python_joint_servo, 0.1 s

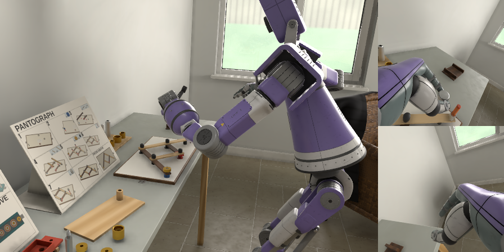R joints -41 56 48 131 10 -45 135, 395 -483 1001, 79 21 -58, 25 -97 0, 19, tips 15 23 124, 15 71 126, 7 44 74, -10 40 66. L joints 61 23 -37 92 72 -60 28, 521 -44 972, -31 -70 -65, -91 40 0, 9, tips 16 -29 124, 15 -62 126, 7 -45 63, -10 -43 55. Torso joints 460. Base. Camera -103 1367 1422, 36 -88 -30, -92 -39 4
right.servo_j([-0.720, 0.971, 0.833, 2.284, 0.181, -0.788, 2.356])
right.gripper.move(0.019)
right.move_thumb(0.015, 0.023, 0.124)
right.move_index(0.015, 0.071, 0.126)
right.move_middle(0.007, 0.044, 0.074)
right.move_ring(-0.010, 0.040, 0.066)
left.servo_j([1.064, 0.393, -0.647, 1.606, 1.264, -1.041, 0.488])
left.gripper.move(0.009)
left.move_thumb(0.016, -0.029, 0.124)
left.move_index(0.015, -0.062, 0.126)
left.move_middle(0.007, -0.045, 0.063)
left.move_ring(-0.010, -0.043, 0.055)
torso.move(0.460)
base.move(0.000, 0.000, 0.000)

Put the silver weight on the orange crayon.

right.servo_j([-0.721, 0.969, 0.834, 2.286, 0.181, -0.787, 2.355])
right.move_index(0.015, 0.071, 0.125)
right.move_middle(0.007, 0.043, 0.073)
left.servo_j([1.075, 0.325, -0.686, 1.527, 1.272, -1.026, 0.408])
left.gripper.move(0.000)
left.move_thumb(0.017, -0.044, 0.120)
left.move_index(0.018, -0.048, 0.121)
